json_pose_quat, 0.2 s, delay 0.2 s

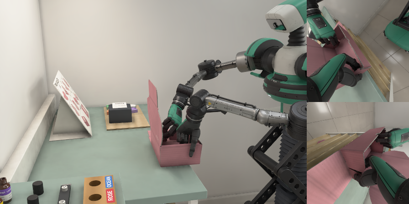R 568 -118 902, 67 -19 -72, 1 97 -25, 0, tips 17 43 122, 23 57 125, 6 54 125, -10 43 56, -22 42 51. L 526 111 905, 19 31 -93, 4 94 33, 5, tips 16 -39 123, 23 -59 125, 6 -59 123, -10 -42 57, -22 -41 52. Base. Camera 897 1092 1377, -22 -94 -25, -97 23 -1
{"right": {"position": [0.568, -0.118, 0.902], "rotation": [0.357, -0.041, 0.926, -0.117], "gripper": 0.000, "thumb": [0.017, 0.043, 0.122], "index": [0.023, 0.057, 0.125], "middle": [0.006, 0.054, 0.125], "ring": [-0.010, 0.043, 0.056], "little": [-0.022, 0.042, 0.051]}, "left": {"position": [0.526, 0.111, 0.905], "rotation": [0.089, 0.037, 0.982, 0.163], "gripper": 0.005, "thumb": [0.016, -0.039, 0.123], "index": [0.023, -0.059, 0.125], "middle": [0.006, -0.059, 0.123], "ring": [-0.010, -0.042, 0.057], "little": [-0.022, -0.041, 0.052]}, "base": [0.000, 0.000, 0.000]}

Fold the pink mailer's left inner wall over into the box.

{"right": {"position": [0.554, -0.118, 0.901], "rotation": [0.354, -0.038, 0.926, -0.122], "thumb": [0.017, 0.048, 0.120], "index": [0.023, 0.054, 0.124], "middle": [0.006, 0.053, 0.124], "ring": [-0.010, 0.042, 0.056], "little": [-0.021, 0.042, 0.051]}, "left": {"position": [0.515, 0.113, 0.905], "rotation": [0.089, 0.042, 0.981, 0.168], "gripper": 0.000, "thumb": [0.019, -0.072, 0.105], "index": [0.021, -0.041, 0.117], "middle": [0.005, -0.045, 0.116], "ring": [-0.010, -0.043, 0.056], "little": [-0.021, -0.042, 0.051]}}
